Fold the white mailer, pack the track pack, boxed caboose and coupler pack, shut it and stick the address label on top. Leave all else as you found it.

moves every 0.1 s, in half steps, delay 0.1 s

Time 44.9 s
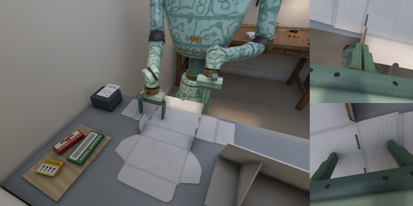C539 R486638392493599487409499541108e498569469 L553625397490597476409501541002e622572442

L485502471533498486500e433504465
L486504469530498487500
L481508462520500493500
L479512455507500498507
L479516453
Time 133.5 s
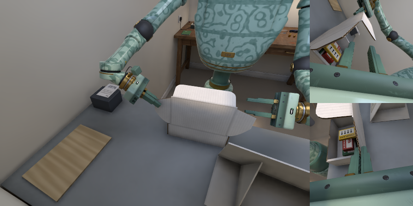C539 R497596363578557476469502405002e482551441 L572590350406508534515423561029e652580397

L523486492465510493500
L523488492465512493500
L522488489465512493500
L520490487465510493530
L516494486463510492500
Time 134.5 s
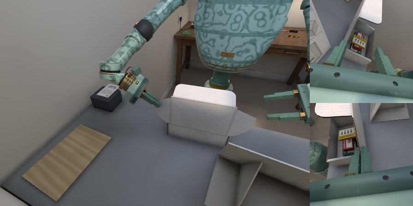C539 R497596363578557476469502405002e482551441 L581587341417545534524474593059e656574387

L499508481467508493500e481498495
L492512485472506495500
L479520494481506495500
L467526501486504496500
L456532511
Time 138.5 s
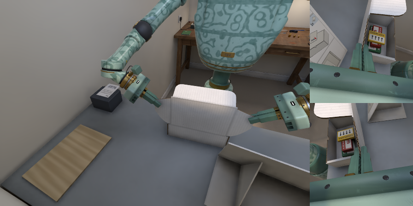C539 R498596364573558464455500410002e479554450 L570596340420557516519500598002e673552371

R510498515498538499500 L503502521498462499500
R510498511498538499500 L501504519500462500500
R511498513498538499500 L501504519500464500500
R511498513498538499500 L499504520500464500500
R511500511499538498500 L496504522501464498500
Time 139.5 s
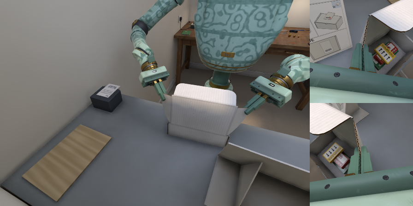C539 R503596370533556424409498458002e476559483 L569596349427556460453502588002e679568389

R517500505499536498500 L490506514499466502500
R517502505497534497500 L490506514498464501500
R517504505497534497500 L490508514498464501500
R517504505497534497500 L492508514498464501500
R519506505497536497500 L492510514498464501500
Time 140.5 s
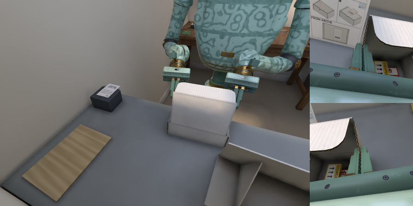C539 R512599376474543414404499528003e525586494 L565599359466543416407500538002e651588428

R521558530486518498500 L510568538492480506500e500500546
R518572534481508501500 L515586537486488507500e517500529
R516578533481502503500 L516590531484496506500e521500516
R513556522489500501500 L512566516491498504500
L507534504
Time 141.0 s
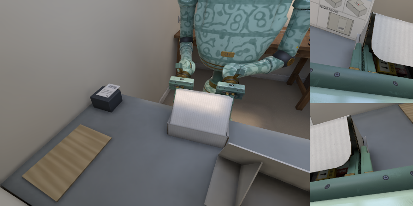C539 R516613384468528410406500534003e548584503 L567613368468526409406500533002e654588435

hold
hold
hold
R501502498502498499500
L503512495507498498518
L502512492507500498500
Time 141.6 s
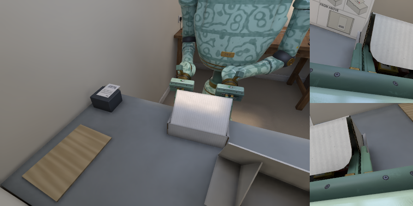C539 R516614384467528410406500534002e548584503 L567614368468526409406499533003e654588435

R502502499 L507498512
L519484551
L534478553507504496500
L542482511515512490500
L544484475523518485500e561490467
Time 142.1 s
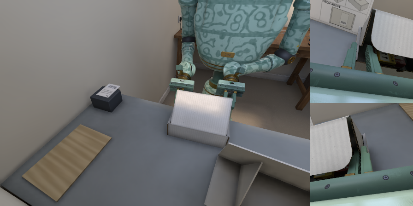C539 R516614384468528410406500534002e547584503 L572612375466533412407500536020e663587439

L540484461525520484500e555488449
L530484465524522481480
L517486469521524483500
L503486474519526484500
L490484475519528484500
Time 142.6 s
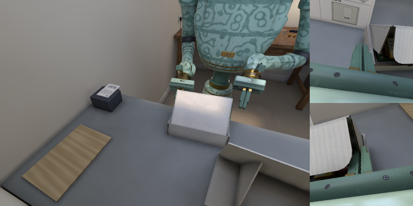C539 R516614384468528410406500534002e548584503 L580608365456557431417505556000e673583424

L481484476517530484500
L475484479516532486500
L475484479516530486500
L475484479517530484500
L474484481517532484500
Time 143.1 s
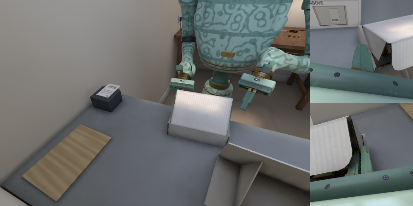C539 R516614384468528410406500534002e548584503 L574603359450573454437506578000e670580404

L474484481516532486500
L469484483516532488500
L463488490515532490500
L455490498513532491500
L447492504510534492500
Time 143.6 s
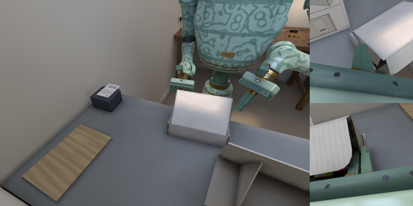C539 R516614384468528410406500534002e548584503 L565600356448583480464500593000e660573387

L442494507510534494500
L440496509510534494500
L441498511510536494500
L446504515509534496500
L454514517509532498500
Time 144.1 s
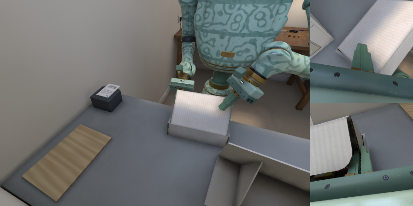C539 R516614384468528410406500534002e548584503 L551600358450587502493493599000e644567379

L465524522509532498500
R500502500501500498518 L478522519508524500500
R501502498501502498500 L491510510
R508494517 L499502504500502500500
R520482555
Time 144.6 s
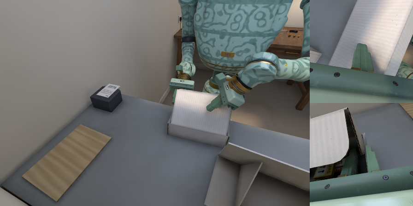C539 R517614385467529410406501534020e549583504 L544604362453586517512487598000e637566378

R510476565506500493500
R478476542513498483500
R460482518519496474500 L498502499
R456484511524494471500
R466482510524494473480
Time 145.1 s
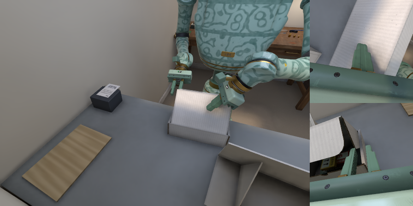C539 R513609395474543413406510534020e528579515 L544604362453586517512487598000e637566378

R477478510525494476500
R490476508527492476500
R501474504527490476500
R509472505527490476500
R515468504529490479500
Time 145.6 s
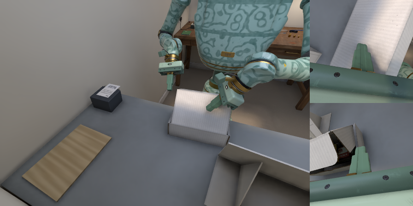C539 R509603397492566425408524532000e507576509 L544604362453586517512487598000e637566378

R522470502529490479500
R527472499529490479500
R532474496529490479500
R539478494529488479500
R546484490529488479500
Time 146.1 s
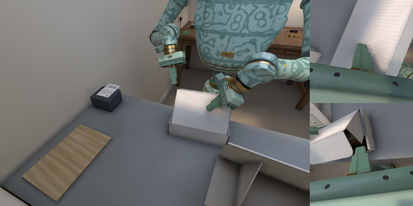C539 R516595398512583445411533531000e495575492 L544604362453586517512487598000e637566378

R552486485527486478500
R559490481524488481500
R566494478521490485500
R574500472516492488500
R580506466508496492500e539518434
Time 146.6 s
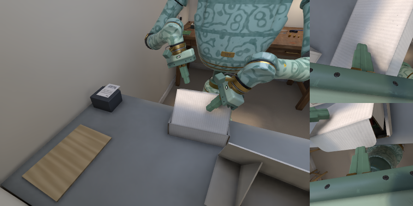C539 R534594392532589468414541530000e493574471 L544604362453587517512487598000e637566378

R566508472503498497500e542518451
R535502487
hold
hold
R498500501501500498500
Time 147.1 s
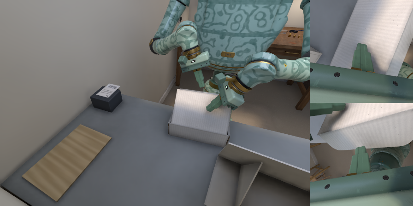C539 R542595388533589469414542530000e499577465 L544604362453587517512487598000e637566378

R500500500
hold
R502512501 L501502502
R499538502500498500500 L504508509500498500500
R499548502 L505512512
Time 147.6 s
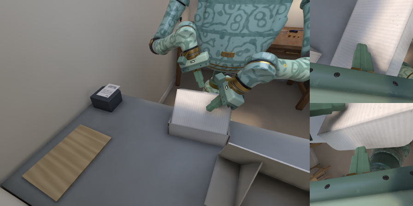C539 R542597388534589470415543530000e500578467 L544604362453586517512487598000e637567379

R500540500 L505512512
R501530498 L504510507
R497524495e516510509 L502508507
R496522491e515508504 L503508505
R495520488 L501508504
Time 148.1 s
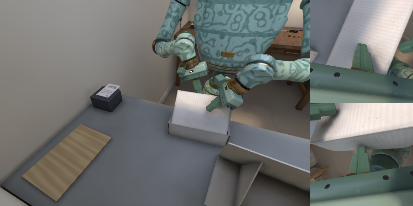C539 R542606388534589470414543529000e504580470 L545607364452586517511487599000e639568380

R497518489 L501508504
R496518491 L503510505
R498520493 L502512507
R499524496 L504516507
R501526498 L504518509
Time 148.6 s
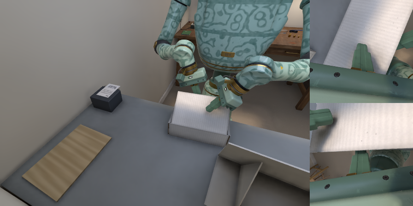C539 R541612385534589470414543529000e505581470 L545609366452586517511487599000e639569381

R499528502 L504522509
R493512517496502501500 L504522509
R478484544494504500500 L502520507
R459468559490506499500 L503520505
R443470557486506498500e466480588 L503522505
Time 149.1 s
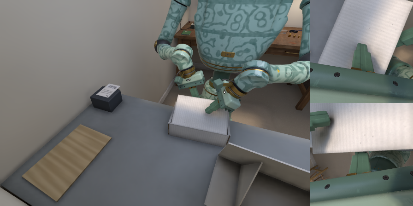C539 R537613393533588465415544530000e502580481 L546614368452586517512487598000e640571383

R427476547482508499500e472476596 L503524505
R415482539476512498500e475468599 L501524502
R408484535474514497500e481462601 L501522502
R404484534474514497500e489460594 L502518501
R425488525479510501500 L502514501
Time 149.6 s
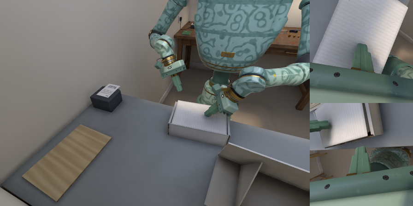C539 R514607404530577444419552528000e496571507 L546619369452586517512487598000e640573385

R463494513489506501500 L502512501
R491498502 L502510499
hold
hold
hold
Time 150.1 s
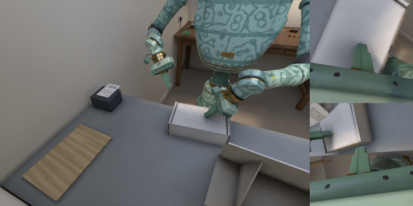C539 R510606405529575440420553528000e496569511 L547620369452586517512487598000e640573386

R494502515495508486530 L523472492
R485502531488516474500 L543442485501498498500
R479500540485520471500 L560426479
R479502540485522471500 L571432476500498500500e562480477
R478502537485522471500e545490549 L578438471e569478481
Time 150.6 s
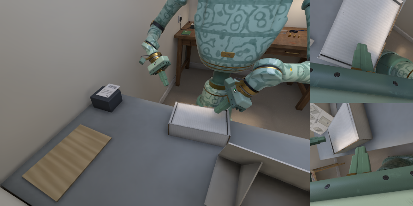C539 R506607413534562429436570531025e502565522 L558607365452587516510487599000e652570381

R478502537487522472500e549492542 L578444471
R477502539487522472500 L550464482
R477502539485522471500 L519486493
R475502539485520471500
R475502539487520472500
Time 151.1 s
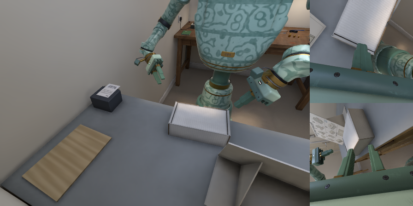C539 R499607423533543416464588531030e514564532 L569600361452586516510487599000e661566379

R478502537487522472500 L500498500500498500500
R478502537485522471500
R475502539484520473500
R469502539486522474500
R455502536491524479500
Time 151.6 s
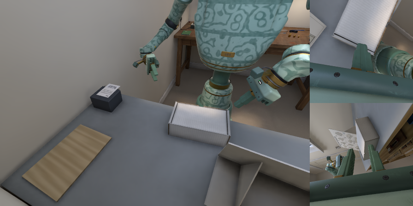C539 R492608434523523406494597523030e526565534 L569600361452586516509487599000e661566379

R441504536493526486500
R422506535500530492500
R408508533505534497500
R396508532508536502500 L500500500
R390508532509536505500
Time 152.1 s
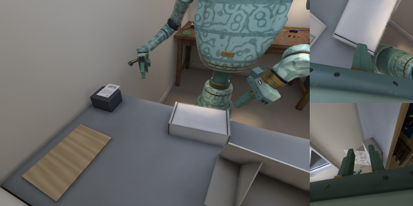C539 R470609443497523403507597522030e527566533 L569600361452586515509487599000e661566379

R385508533511538505500
R388510532511536505500
R400514519509532505500
R417518502507526504500
R436526483505518503500
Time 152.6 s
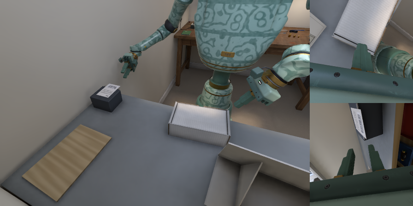C539 R441613449467529410511596527030e521569529 L569600361452586515509487599000e661566379

R454528471505512503500
R475520479
hold
R500500500
hold
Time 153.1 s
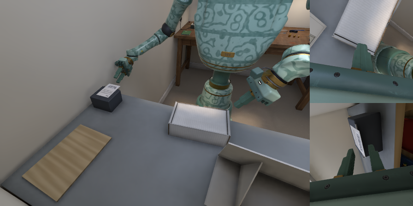C539 R437616445463531412511595529030e517572523 L569600361452586515509487599000e661566379

R499500498
R495500486
R492502475
R492502469500502500500
R492502469
